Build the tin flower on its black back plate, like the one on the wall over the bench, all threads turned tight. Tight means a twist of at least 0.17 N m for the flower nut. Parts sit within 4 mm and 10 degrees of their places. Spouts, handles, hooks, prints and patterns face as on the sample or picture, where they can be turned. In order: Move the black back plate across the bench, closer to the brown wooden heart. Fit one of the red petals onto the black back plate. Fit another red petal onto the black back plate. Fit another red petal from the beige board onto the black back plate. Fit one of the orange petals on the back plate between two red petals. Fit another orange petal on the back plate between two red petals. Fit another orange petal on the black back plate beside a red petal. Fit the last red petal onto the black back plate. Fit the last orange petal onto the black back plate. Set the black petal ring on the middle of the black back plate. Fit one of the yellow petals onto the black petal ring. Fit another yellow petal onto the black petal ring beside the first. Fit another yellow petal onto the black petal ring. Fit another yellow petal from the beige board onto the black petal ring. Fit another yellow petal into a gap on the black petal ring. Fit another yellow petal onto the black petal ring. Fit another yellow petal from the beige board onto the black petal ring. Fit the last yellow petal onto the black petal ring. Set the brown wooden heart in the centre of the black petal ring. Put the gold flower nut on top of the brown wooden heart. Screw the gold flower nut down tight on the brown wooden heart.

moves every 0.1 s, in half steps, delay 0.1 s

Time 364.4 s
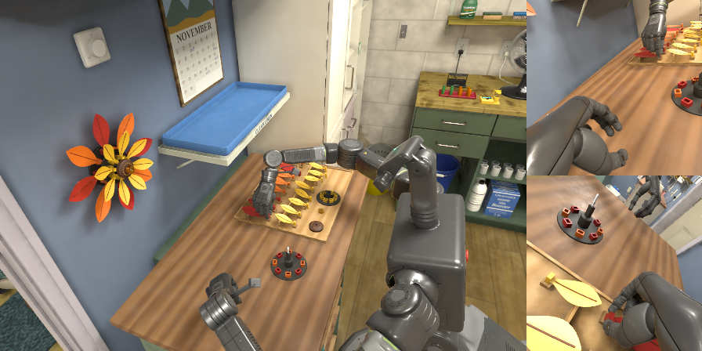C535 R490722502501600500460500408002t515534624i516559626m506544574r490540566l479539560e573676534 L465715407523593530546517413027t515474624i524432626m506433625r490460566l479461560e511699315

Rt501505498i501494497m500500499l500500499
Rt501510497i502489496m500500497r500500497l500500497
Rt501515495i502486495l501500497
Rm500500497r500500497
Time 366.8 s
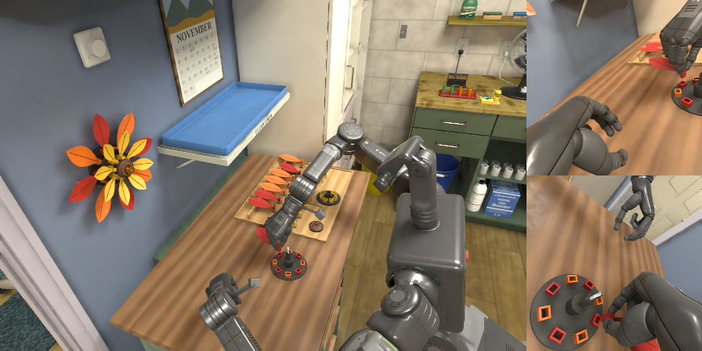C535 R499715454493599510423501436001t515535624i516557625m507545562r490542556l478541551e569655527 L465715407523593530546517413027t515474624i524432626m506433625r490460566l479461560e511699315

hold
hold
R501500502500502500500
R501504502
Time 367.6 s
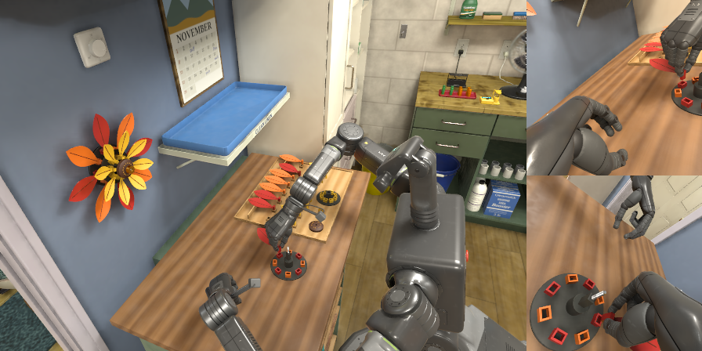C535 R499717454492599510422500437001t515535624i516557625m507545562r490542556l478541551e569656527 L465715407523593530546517413027t515474624i524432626m506433625r490460566l479461560e511699315

R501508502
R501506502
R503506500
R503506500
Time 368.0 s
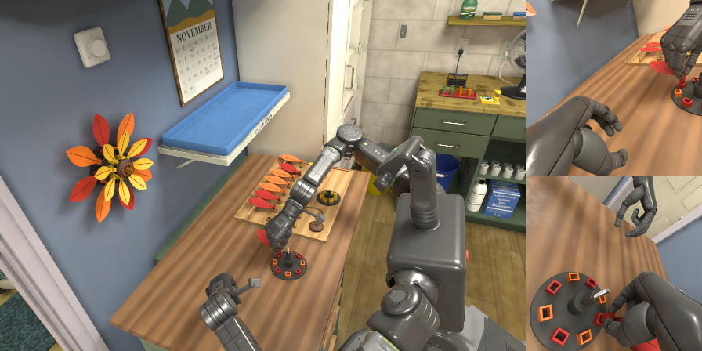C535 R499719454492599509422499438001t515535624i516557625m507545562r490542556l478541551e568657527 L465715407523593530546517413027t515474624i524432626m506433625r490460566l479461560e511699315

R503506500
R503506500
R503508500
R503508500
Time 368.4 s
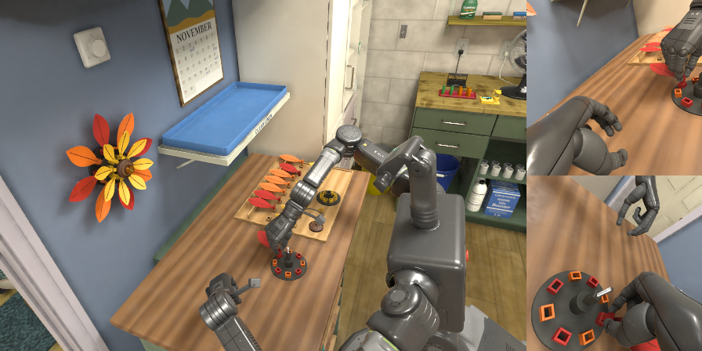C535 R499721454492599509422499438001t515535624i516557625m507545562r490542556l478541551e568658528 L465715407523593530546517413027t515474624i524432626m506433625r490460566l479461560e511699315

R503508500
R503506500e498496497
Re498498497
hold
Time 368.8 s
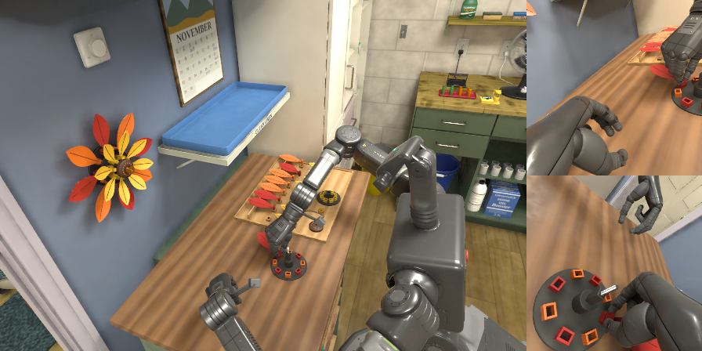C535 R499723454492599509422500438001t515535624i516557625m507545562r490542556l478541551e568659527 L465715407523593530546517413027t515474624i524432626m506433625r490460566l479461560e511699315

hold
hold
Rt501507498i501493498
Rt499500500i500499500
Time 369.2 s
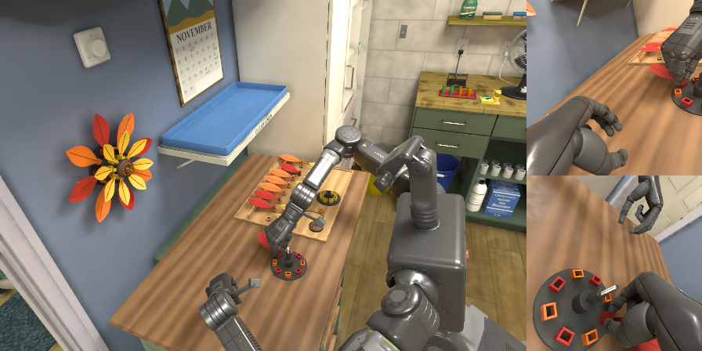C535 R499723454492599509422499438001t515535624i516557625m507545562r490542556l478541551e568659527 L465715407523593530546517413027t515474624i524432626m506433625r490460566l479461560e511699315

Rt500499500i500501500
Rt500498500i500501500
Rt501498500i500502500
Rt501498500i500503500
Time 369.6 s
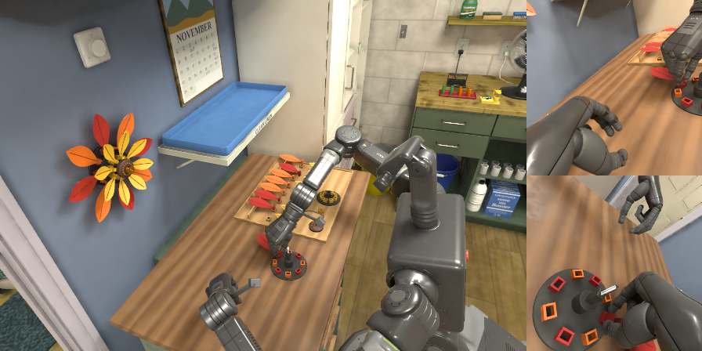C535 R499723454492599509422499438004t515533624i516559626m507545562r490542556l478541551e568659527 L465715407523593530546517413027t515474624i524432626m506433625r490460566l479461560e511699315

hold
Rt500499500i499503500m500500502r500499502l500499503
Rm500499507r500499506
Rm500499505r500500505l501497504
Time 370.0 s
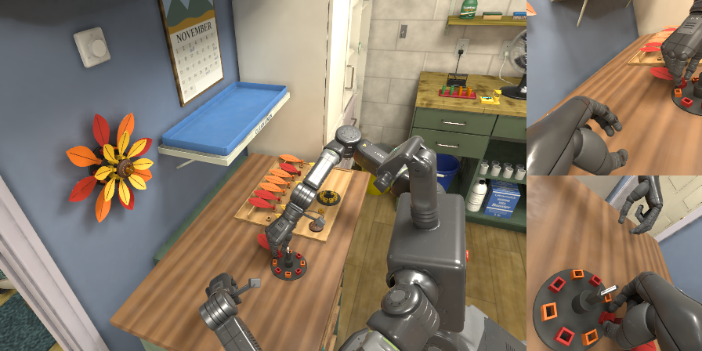C535 R499723454492599509422499438007t515531624i515562626m507545564r490541558l478541553e568659527 L465715407523593530546517413027t515474624i524432626m506433625r490460566l479461560e511699315

Rt500499500m500499507r500500503l501499504
Rm499501504r500500502l501499504
R501488502r500500502l500501503
R502472503m500500502r500500502l500500502
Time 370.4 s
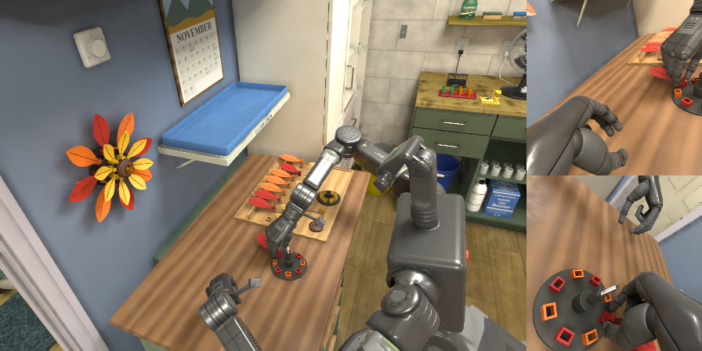C535 R499723454492599509422499438008t515531624i515563626m506544571r490541563l479539558e568659527 L465715407523593530546517413027t515474624i524432626m506433625r490460566l479461560e511699315

R501462522500498500500t500499500i500501499r500500502
R501460552499494498500
R497466585496486498500i500501500m500500501r500500501
R496476611495474496500m500499501r500499501
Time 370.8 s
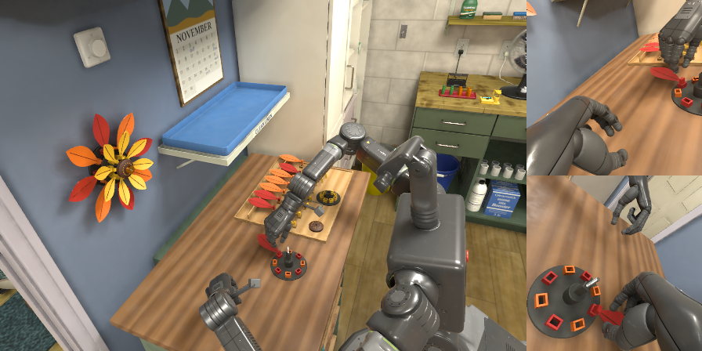C535 R499715461492599508424500435009t515530624i515563625m507544573r490541565l478539559e571657530 L465715407523592530546517413027t515474624i524432626m506433625r490460566l479461560e511699315

R495484626494468495500
R494490632495464494500e538546531
R495492629495464494500e516534515
R493494628495464494500
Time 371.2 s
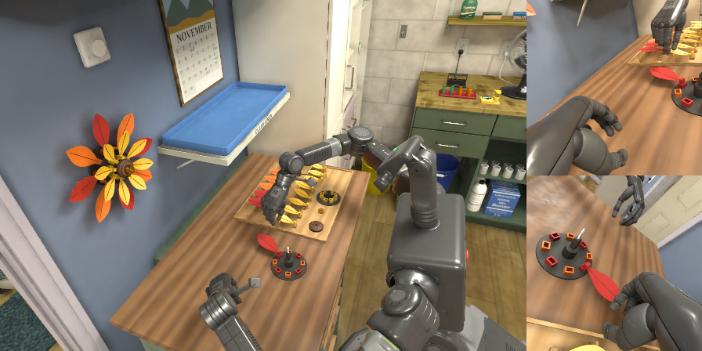C535 R497713487495600503440499420009t515530624i515564625m507543574r490540566l478539559e582666538 L465715407523593530546517413027t515474624i524432626m506433625r490460566l479461560e511699315

R493498618495468494500
R495504604496474495500
R498510581500484497500
R500516553502492499500
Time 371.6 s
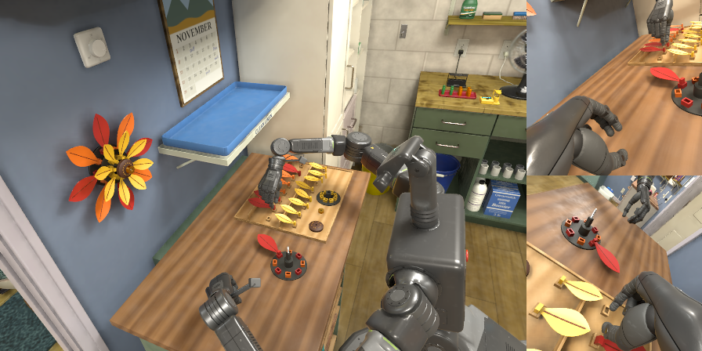C535 R496713510499600498458498409009t515530624i515564625m507543574r490540566l478539559e581672539 L465715407523593530546517413027t515474624i524432626m506433625r490460566l479461560e511699315

R500516527
hold
R501500502
hold
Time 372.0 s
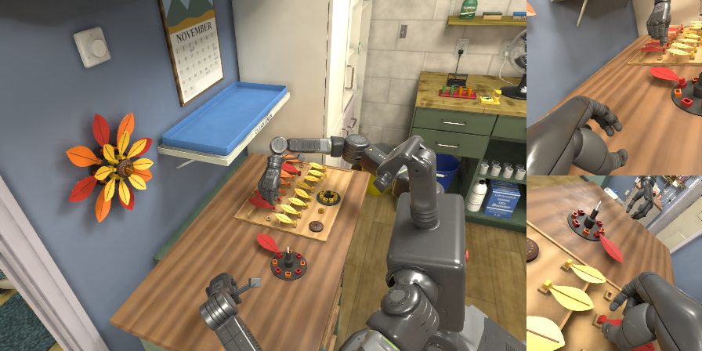C535 R496716515500600499459498409009t515530624i515564625m507543574r490540566l478539559e579674538 L465715407523593530546517413027t515474624i524432626m506433625r490460566l479461560e511699315

hold
R502506499e496496498
R502516499502500499500
R500522497
R500522497503500500500
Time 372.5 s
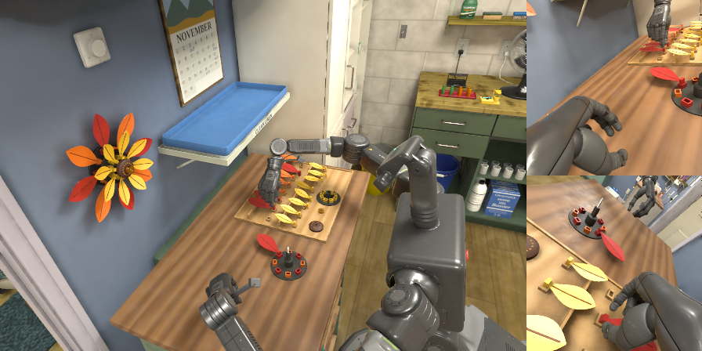C535 R496718515500600499460499409009t515530624i515564625m507543574r490540566l478539559e579673538 L465715407523593530546517413027t515474624i524432626m506433625r490460566l479461560e511699315

R502518499
R503512500
R503506500
hold
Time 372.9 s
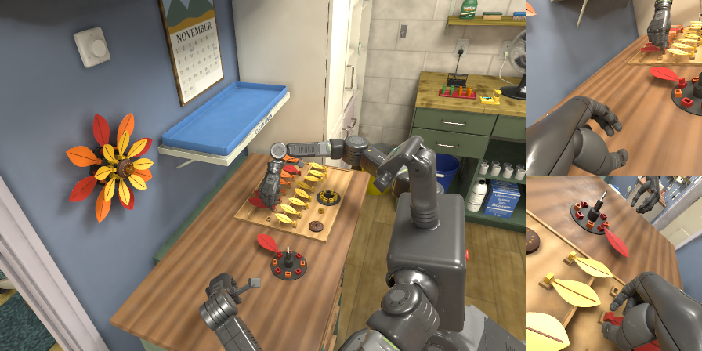C535 R496722515500600500459500409009t515530624i515564625m507543574r490540566l478539559e579675538 L465715407523593530546517413027t515474624i524432626m506433625r490460566l479461560e511699315

hold
Rt500504500i501495500
hold
Rt500504500i500495500
Rt500504500i500495500
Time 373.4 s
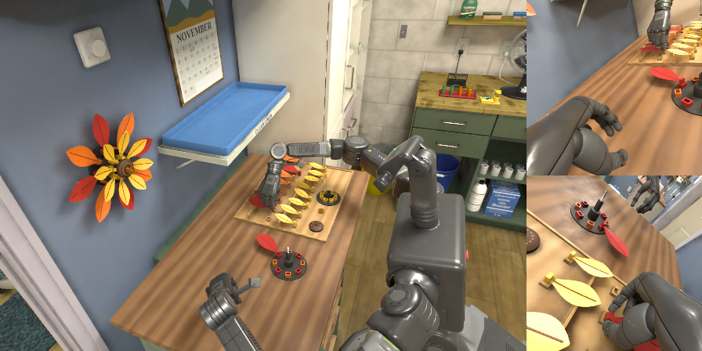C535 R495722515500600500460500409003t515533624i516560626m507543574r490540566l478539559e579675538 L465715407523593530546517413027t515474624i524432626m506433625r490460566l479461560e511699315

Ri500495500
Rt500501500i500497499
Rt500506498i501492497m500500499r500500499l501500499
Rt501512496i502488495m500500497r500500497l501500497
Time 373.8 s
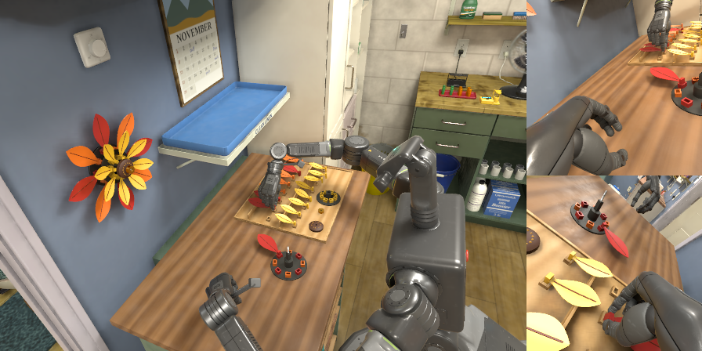C535 R495722515500600500459500409001t515534625i516557626m507543574r490540566l478539559e579675538 L465715407523593530546517413027t515474624i524432626m506433625r490460566l479461560e511699315

Rt501514495i502487495
Rt501515495i502486495m500500497r500500497l501500497
Rm500500497r500500497
Rm500500497l501501498
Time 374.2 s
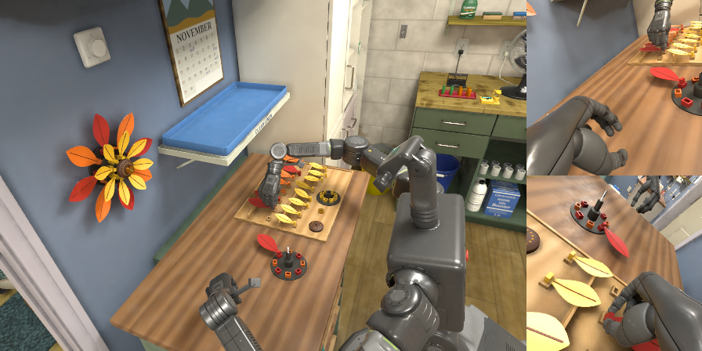C535 R495722515500600500459500409000t515535624i516557625m507543570r490540562l479539556e579675538 L465715407523593530546517413027t515474624i524432626m506433625r490460566l479461560e511699315

Rm500500497r500500497l500500498
R503496500
R503480500m500500497r500501497l500500498
R501464494
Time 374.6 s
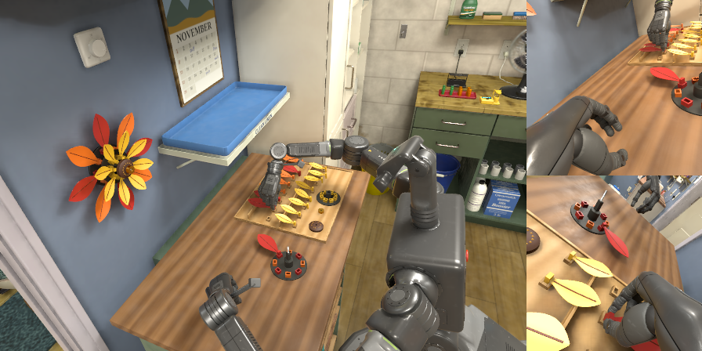C535 R496722515500600500460500409000t515535624i516557626m507544567r490540559l479539553e579675538 L465715407523593530546517413027t515474624i524432626m506433625r490460566l479461560e511699315

R491454472500494500500m500500497l500501499
R481456442501484502500
R469466416501468504500m500501498r500501499l500501499e440482460
R465482401501456504500e426488445
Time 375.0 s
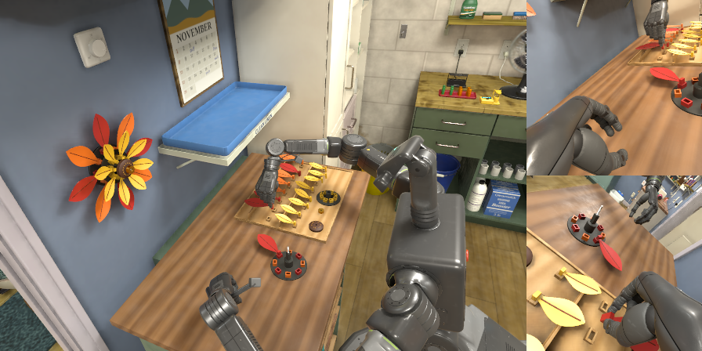C535 R493713507499600501467500406000t515535624i516557626m507544564r490541557l478540552e576672536 L465715407523593530546517413027t515474624i524432626m506433625r490460566l479461560e511699315

R470492390501450504500e426496438
R480494387500450507500t502514496r500501499l500501499e429500438
R495496386500448507500e441502442
R507496390499448506500e451502444
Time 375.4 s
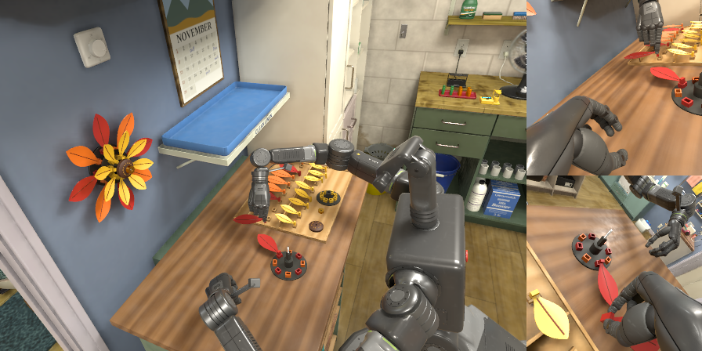C535 R486712484495600500502500400000t515535624i516557626m507545563r490542556l478541551e561670524 L465715407523593530546517413027t515474624i524432626m506433625r490460566l479461560e511699315

R519496388498448507500e457502450
R527496390498450507500e461502452
R534496392496450505500e466504451
R537498392496450505500e465504446
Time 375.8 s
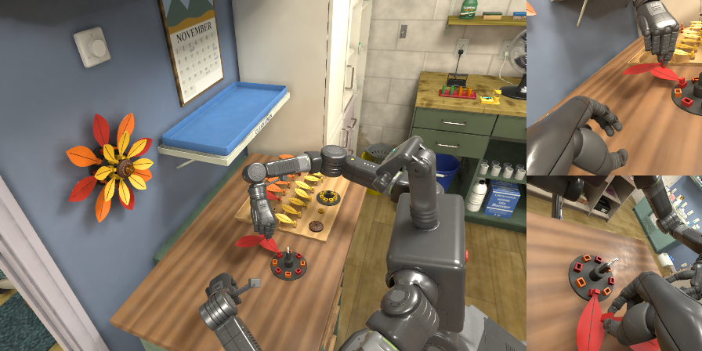C535 R490711461491600497538501408000t515536624i516557626m507545563r490542556l478542550e553671514 L465715407523593530546517413027t515474624i524432626m506433625r490460566l479461560e511699315

R535502401498458504500e470506450
R532508413498468504500e472508456
R523514438497480502500e483510470
R515518464
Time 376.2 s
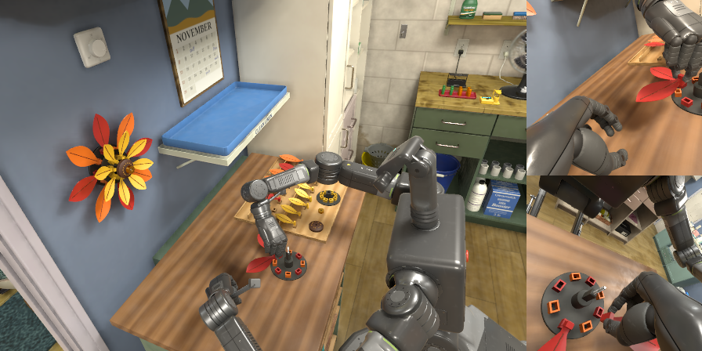C535 R496713441490599493562501422000t515536624i516557626m507545563r490542556l478542550e547671504 L465716407523593530546517413027t515474624i524432626m506433625r490460566l479461560e511699315

R509512486
hold
R503498500
Rt503514495r499501500
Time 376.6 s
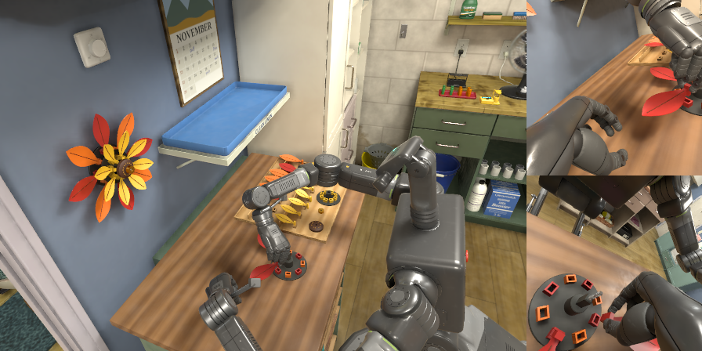C535 R497715438490599492564500423000t515536624i516557626m507545563r490542556l478542550e546673503 L465715407523593530546517413027t515474624i524432626m506433625r490460566l479461560e511699315

hold
R503500500
R503504500499502498500
R502506503500504497500
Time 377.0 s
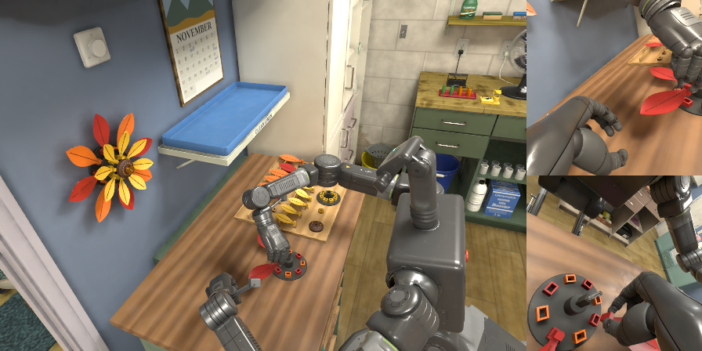C535 R497716438490599492563500423000t516536624i516557626m507545563r490543556l478542550e546673503 L465715407523593530546517413027t515474624i524432626m506433625r490460566l479461560e511699315

R502506503500504497500
R504506502499504498500
R503506500
R503506500
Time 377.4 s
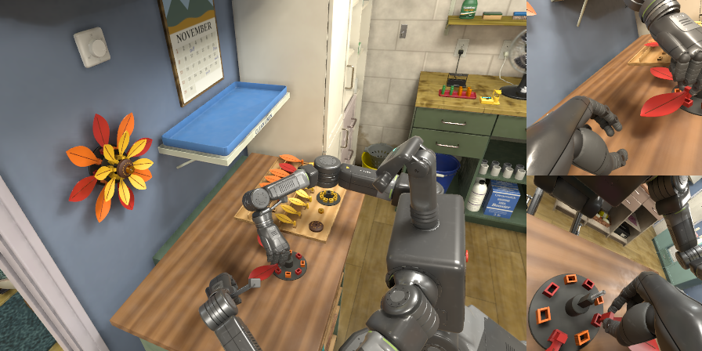C535 R498717438492599492561498421000t516536624i516557626m507545563r490543556l478542550e546674503 L465715407523593530546517413027t515474624i524432626m506433625r490460566l479461560e511699315

R503506500
R503508500
R503506500
R503506500
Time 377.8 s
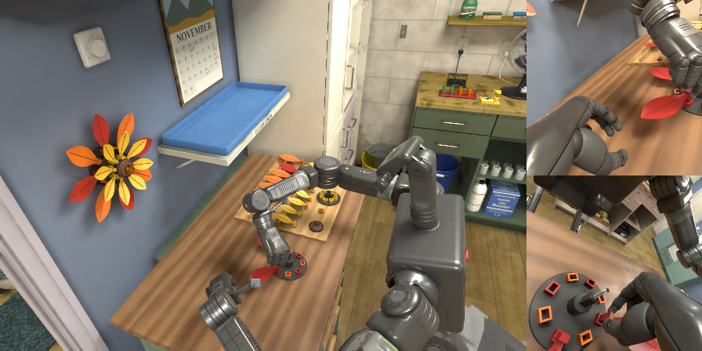C535 R498719438492599492561498421000t516536624i516557626m507545563r490543556l478542550e546676503 L465715407523593530546517413027t515474624i524432626m506433625r490460566l479461560e511699315

R503506500
R504508502
R503508500
R501508502
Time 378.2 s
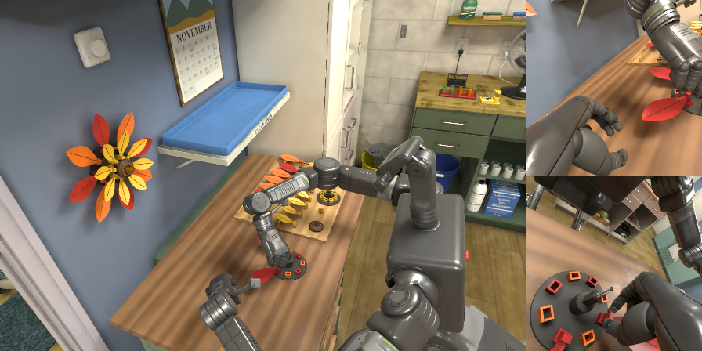C535 R498721438492599492561498421000t516536624i516557626m507545563r490543556l478542550e546677503 L465715407523593530546517413027t515474624i524432626m506433625r490460566l479461560e511699315

R501506502
hold
hold
hold
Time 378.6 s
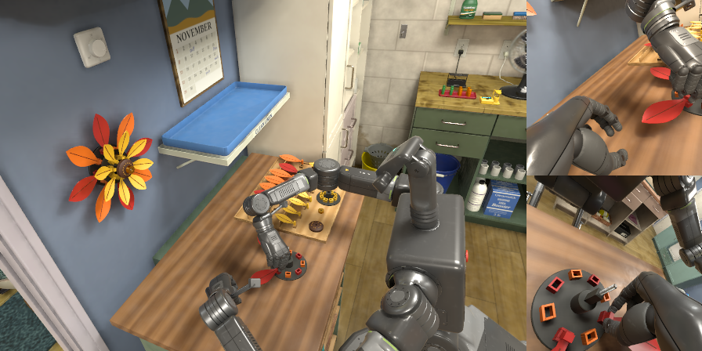C535 R497723438492599492561498421000t516536624i516557626m507545563r490543556l478542550e546678503 L465715407523593530546517413027t515474624i524432626m506433625r490460566l479461560e511699315

Rt500507498i501493498
Rt501500500i500499500
Rt500499500i500501500
Rt500498500i500501500
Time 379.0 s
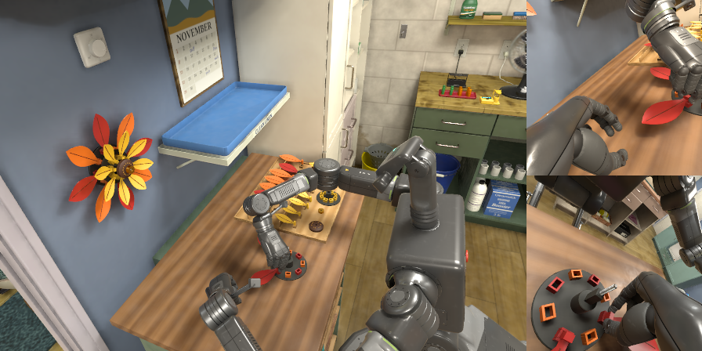C535 R497723438492599492561498421002t516534624i516558626m507545563r490543556l478542550e546678503 L465715407523593530546517413027t515474624i524432626m506433625r490460566l479461560e511699315

Rt500498500i500502500
Rt500498500i499502500
Rt500497500i499503500
Rt500499500i499504500m500498503r500499502l500499501
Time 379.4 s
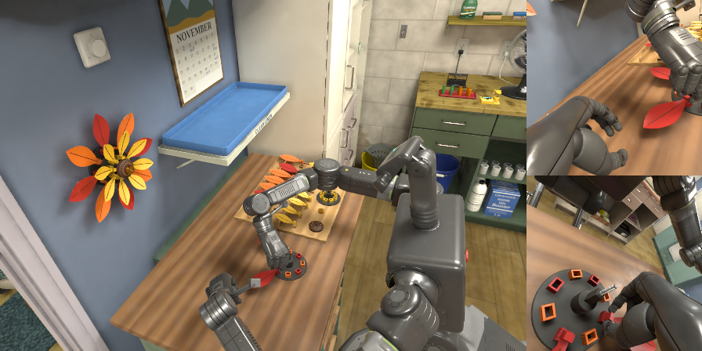C535 R497723438492599492561498421005t515532624i515560626m507545563r490543556l478542550e546678503 L465715407523593530546517413027t515474624i524432626m506433625r490460566l479461560e511699315

Rt500499500i500503499m500499507r500498506l501498505
Ri500501499m500501506r500499504l501499504
Rm500500503l501499506
Rm499500502r501498504
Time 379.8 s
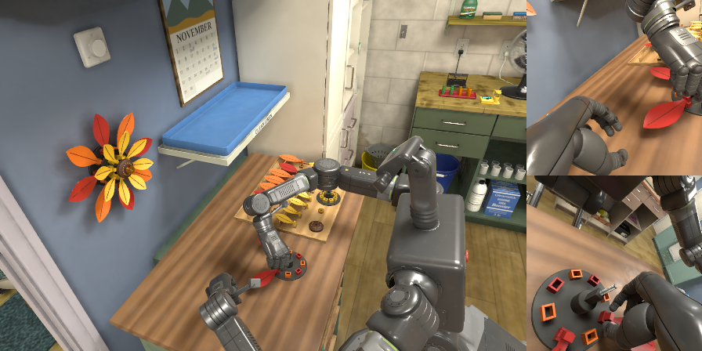C535 R497723438492599492561498421008t515531624i515563625m507544569r490541561l478540555e546678503 L465715407523593530546517413027t515474624i524432626m506433625r490460566l479461560e511699315

Rm499500502l500499504
Rm500500502r500499503l500500502
R503488500m500500502r500500502
R503474500m500500502
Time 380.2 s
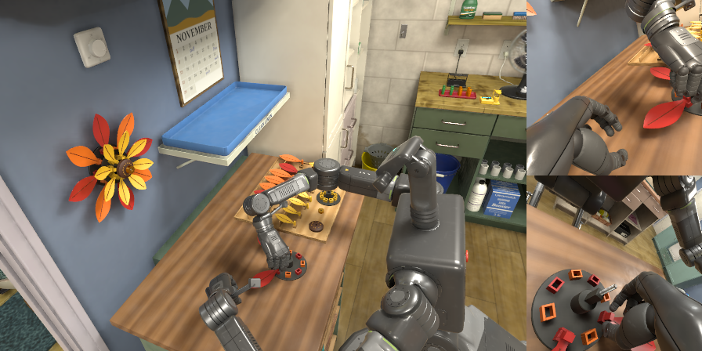C535 R497722438492599492561498421007t515531624i515563625m506544571r490539565l478539559e546678503 L465715407523593530546517413027t515474624i524432626m506433625r490460566l479461560e511699315

R499464516500502500500t500499500i500501500m500500502r500501501
R492462543502508499500m500500502e509476516
R486466575502518499500e520476533
R480474600503530498500e529484546
